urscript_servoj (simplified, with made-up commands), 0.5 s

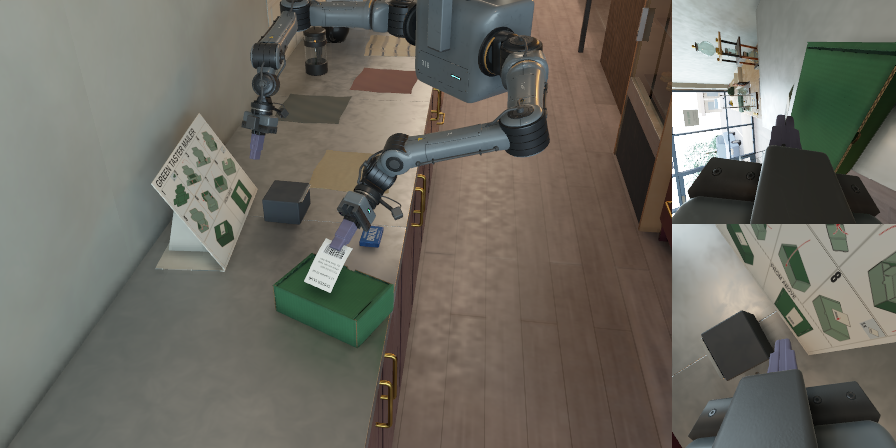R joints 93 47 -101 96 -59 -8 112, 598 -227 160, 37 18 -91, 43 -90 0, 0. L joints 83 51 -100 101 -39 -61 47, 660 323 174, 80 31 -50, -47 -18 -86, 0. Torso joints 512. Base. Camera 1310 1401 1063, -43 -72 -55, -84 54 -4
right: servoj([1.6314, 0.8268, -1.7611, 1.6827, -1.0324, -0.1398, 1.9601])
right: rq_move(255)
left: servoj([1.4413, 0.8932, -1.7507, 1.7622, -0.6773, -1.0632, 0.8251])
left: rq_move(254)
set_torso([0.512])
set_base([0.000, 0.000, 0.0000])

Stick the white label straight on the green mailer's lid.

left: servoj([1.4340, 0.8877, -1.7584, 1.7452, -0.6583, -1.0761, 0.8206])
left: rq_move(255)
